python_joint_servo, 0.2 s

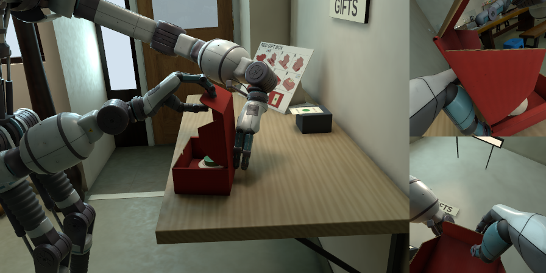R joints 5 11 -12 120 7 -9 10, 640 -76 247, 84 34 -42, 44 1 90, 27, tips 21 35 153, 29 83 154, 6 83 155. L joints 73 20 -78 59 105 -65 -61, 726 -9 49, -19 -1 -98, -1 100 0, 93, tips 21 -2 153, 30 -115 154, 6 -114 154. Torso joints 550. Base. Camera 828 -1035 517, -19 91 -36, 98 18 -7
right.servo_j([0.080, 0.188, -0.216, 2.090, 0.127, -0.153, 0.183])
right.gripper.move(0.027)
right.move_thumb(0.021, 0.035, 0.153)
right.move_index(0.029, 0.083, 0.154)
right.move_middle(0.006, 0.083, 0.155)
left.servo_j([1.268, 0.356, -1.355, 1.025, 1.826, -1.138, -1.059])
left.gripper.move(0.093)
left.move_thumb(0.021, -0.002, 0.153)
left.move_index(0.030, -0.115, 0.154)
left.move_middle(0.006, -0.114, 0.154)
torso.move(0.550)
base.move(0.000, 0.000, 0.000)

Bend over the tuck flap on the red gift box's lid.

right.servo_j([0.108, 0.158, -0.196, 2.183, 0.126, -0.441, 0.213])
right.gripper.move(0.045)
right.move_thumb(0.021, 0.024, 0.153)
right.move_index(0.029, 0.091, 0.154)
right.move_middle(0.006, 0.090, 0.154)
left.servo_j([1.264, 0.362, -1.356, 1.036, 1.825, -1.135, -1.055])
left.move_thumb(0.022, -0.002, 0.153)
left.move_index(0.029, -0.115, 0.154)
left.move_middle(0.006, -0.115, 0.154)
base.move(0.000, 0.000, -0.001)
